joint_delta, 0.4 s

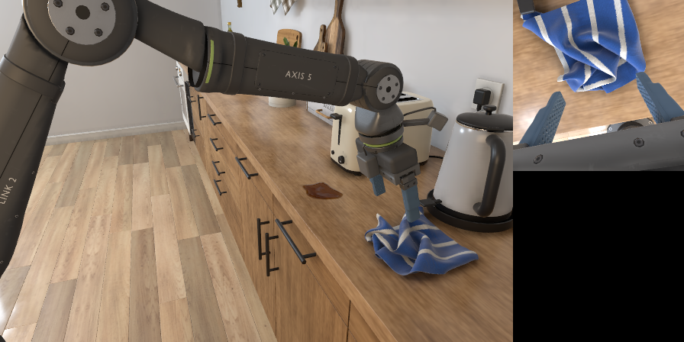R joints -6 42 61 -2 59 6, 726 64 1020, 31 0 -95, 0 -100 0, 90. Camera 333 -446 1356, 24 88 -41, 96 -28 -4

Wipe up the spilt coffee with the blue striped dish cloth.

R501535478500487500500
